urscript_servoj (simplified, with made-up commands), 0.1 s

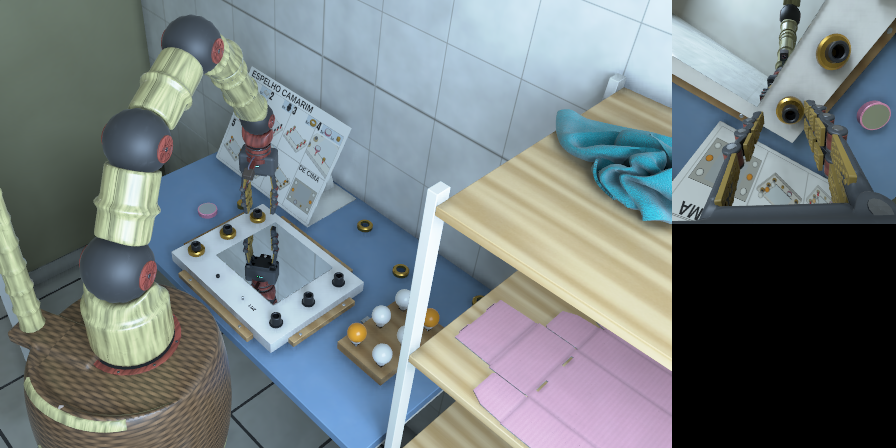R joints -4 31 28 86 0 34 -9, 636 46 83, 2 0 -100, -23 97 0, 55. Torso joints 296. Base. Camera -645 -665 1307, 70 27 -66, 40 -92 5
servoj([-0.0728, 0.5341, 0.4950, 1.5041, 0.0044, 0.5859, -0.1587])
rq_move(149)
set_torso([0.296])
set_base([0.000, 0.000, 0.0000])

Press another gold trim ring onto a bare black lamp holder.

servoj([-0.0041, 0.5344, 0.4841, 1.4922, 0.0071, 0.6119, -0.2287])
rq_move(133)
set_base([0.000, 0.000, 0.0002])
